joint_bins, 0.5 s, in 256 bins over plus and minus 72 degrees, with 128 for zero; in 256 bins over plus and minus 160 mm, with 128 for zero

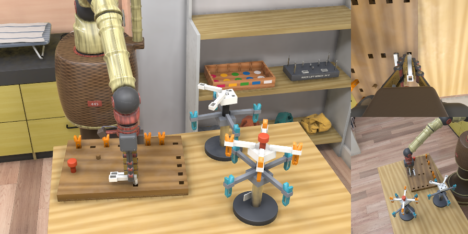R joints -13 49 20 57 0 52 -77, 770 174 75, 1 0 -100, 100 1 1, 11. Torso joints 276. Camera 1973 252 1059, -84 5 -54, 6 100 0

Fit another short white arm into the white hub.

123 118 127 133 128 135 155 12 128
